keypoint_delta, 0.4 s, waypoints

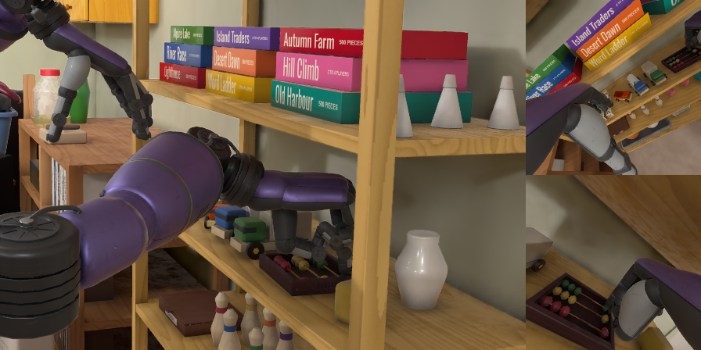R 155 406 1433, 44 89 12, 86 -46 23, 0, tips 36 77 141, 30 85 218, 11 76 130, -17 70 116, -39 68 104. L -349 224 1797, 0 100 0, -89 0 -46, 168, tips 26 19 216, 37 -182 218, 7 -183 219, -22 -184 213, -49 -181 180. Camera 453, 0 17 99, 100 -3 0

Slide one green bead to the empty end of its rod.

R480471493506498502506497502t500500500i500499500m500500500r500500500l500501501
